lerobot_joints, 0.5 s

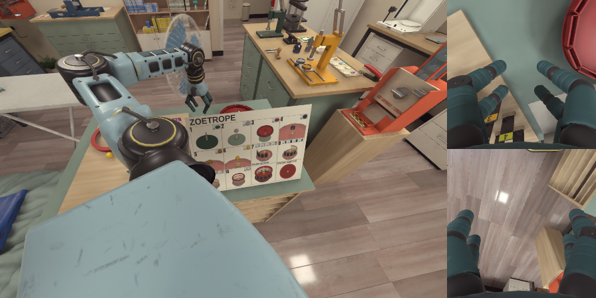R joints 127 55 -105 110 -65 98 144, 417 -215 311, 0 0 -100, 0 100 0, 112, tips 19 -66 131, 19 66 131, -19 66 131, -19 -66 131. L joints 79 111 -87 97 -87 82 -58, 291 601 131, 1 0 -100, 71 -71 0, 36, tips 18 26 131, 19 -26 131, -19 -26 131, -19 26 131. Torso joints 709. Base. Head 59 54. Camera 90 64 580, 30 50 -81, 85 -52 0
{"right_j1.pos": 126.9, "right_j2.pos": 54.6, "right_j3.pos": -105.1, "right_j4.pos": 109.9, "right_j5.pos": -65.1, "right_j6.pos": 97.5, "right_j7.pos": 144.0, "right_grip.pos": 100, "right_thumb_x.pos": 18.6, "right_thumb_y.pos": -65.9, "right_thumb_z.pos": 131.2, "right_index_x.pos": 18.6, "right_index_y.pos": 65.7, "right_index_z.pos": 131.2, "right_middle_x.pos": -18.6, "right_middle_y.pos": 65.7, "right_middle_z.pos": 131.2, "right_ring_x.pos": -18.6, "right_ring_y.pos": -65.7, "right_ring_z.pos": 131.2, "left_j1.pos": 78.5, "left_j2.pos": 110.7, "left_j3.pos": -86.8, "left_j4.pos": 97.4, "left_j5.pos": -86.9, "left_j6.pos": 81.6, "left_j7.pos": -58.3, "left_grip.pos": 32, "left_thumb_x.pos": 18.4, "left_thumb_y.pos": 26.1, "left_thumb_z.pos": 131.4, "left_index_x.pos": 18.6, "left_index_y.pos": -26.1, "left_index_z.pos": 131.3, "left_middle_x.pos": -18.6, "left_middle_y.pos": -25.9, "left_middle_z.pos": 131.0, "left_ring_x.pos": -18.6, "left_ring_y.pos": 25.8, "left_ring_z.pos": 131.4, "t1.pos": 709.4, "forward.pos": 0.0, "left.pos": 0.0, "turn_left.pos": 0.0, "pan.pos": 58.6, "tilt.pos": 54.0}

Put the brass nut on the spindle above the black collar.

{"right_j1.pos": 126.8, "right_j2.pos": 54.6, "right_j3.pos": -105.2, "right_j4.pos": 109.8, "right_j5.pos": -65.2, "right_j6.pos": 97.5, "right_j7.pos": 144.0, "right_grip.pos": 100, "right_thumb_x.pos": 18.6, "right_thumb_y.pos": -65.8, "right_thumb_z.pos": 131.2, "right_index_x.pos": 18.6, "right_index_y.pos": 65.7, "right_index_z.pos": 131.2, "right_middle_x.pos": -18.6, "right_middle_y.pos": 65.7, "right_middle_z.pos": 131.2, "right_ring_x.pos": -18.6, "right_ring_y.pos": -65.7, "right_ring_z.pos": 131.2, "left_j1.pos": 76.0, "left_j2.pos": 115.0, "left_j3.pos": -94.0, "left_j4.pos": 96.0, "left_j5.pos": -85.6, "left_j6.pos": 73.1, "left_j7.pos": -57.2, "left_grip.pos": 32, "left_thumb_x.pos": 18.4, "left_thumb_y.pos": 26.2, "left_thumb_z.pos": 131.4, "left_index_x.pos": 18.6, "left_index_y.pos": -26.1, "left_index_z.pos": 131.2, "left_middle_x.pos": -18.6, "left_middle_y.pos": -26.1, "left_middle_z.pos": 131.0, "left_ring_x.pos": -18.6, "left_ring_y.pos": 25.4, "left_ring_z.pos": 131.3, "t1.pos": 709.4, "forward.pos": 0.0, "left.pos": -0.1, "turn_left.pos": 0.0, "pan.pos": 58.5, "tilt.pos": 53.9}
